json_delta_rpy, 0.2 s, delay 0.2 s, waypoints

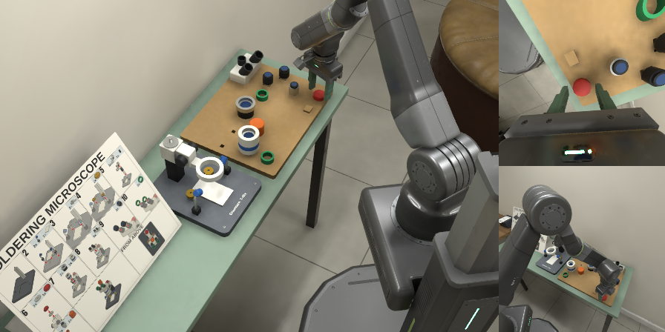R 563 145 32, 0 0 -100, 84 55 0, 52. Base. Camera -688 505 1236, 63 -8 -77, -13 -99 -1

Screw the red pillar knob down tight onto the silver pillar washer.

{"arm": {"position": {"x": -0.1, "y": 0.7, "z": -10.9}, "rotation": {"roll": -0.4, "pitch": 0.0, "yaw": 0.0}}, "base": {"forward": -0.5, "left": 0.0, "turn_left": 0.0}}
